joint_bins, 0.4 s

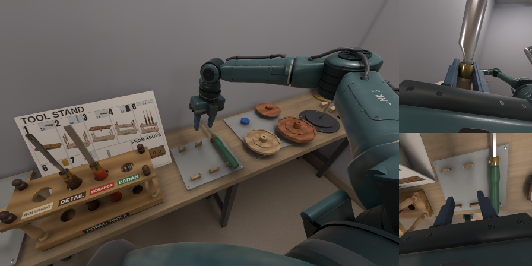R joints 97 47 -105 86 98 -74 36, 534 -251 130, 6 11 -99, 3 -99 -11, 46. L joints 25 39 46 118 124 -76 -18, 335 342 506, 46 -83 32, -87 -48 1, 26. Torso joints 389. Base. Head -25 42. Camera 105 -35 524, 67 -31 -67, -42 -91 0

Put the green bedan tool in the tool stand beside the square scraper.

103 94 131 21 156 94 55 107 127 127 129 128 128 128 128 0 129 128 128 128 128 128
